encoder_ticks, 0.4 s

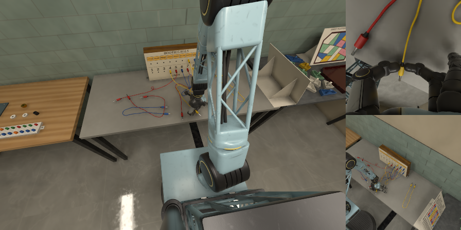R joints -10 26 -15 137 5 19 45, 488 -48 17, -2 -9 -100, 61 -79 5, 7, tips 0 -19 157, 30 114 165, 0 11 158, -30 113 166. Torso joints 494. Base. Camera 8 193 781, 52 -8 -85, -14 -99 0
1933,2344,1879,3605,2101,2265,2559,7,0,-19,157,30,114,165,0,11,158,-30,113,166,494,0,0,2048

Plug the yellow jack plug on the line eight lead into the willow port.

1914,2304,1858,3602,2086,2308,2570,0,0,-6,150,30,102,173,0,-6,149,-30,100,174,494,0,0,2048
